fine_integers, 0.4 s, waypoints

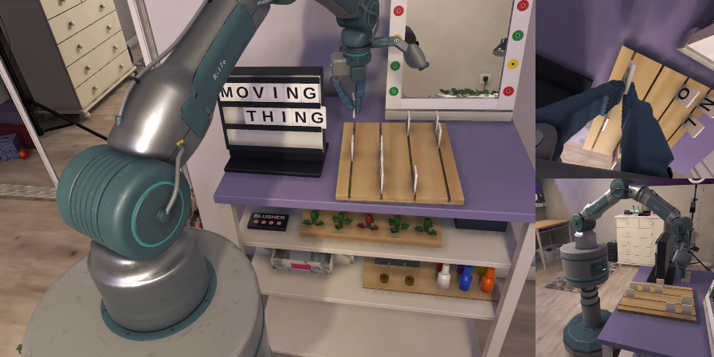R 742 56 96, 6 5 -100, 55 -83 -1, 3. Camera -179 -437 638, 60 54 -58, 61 -79 -11
74219,5641,9570,-29797,-8944,-1163,274

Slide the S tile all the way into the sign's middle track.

72921,2883,13755,-26462,-15914,-960,0
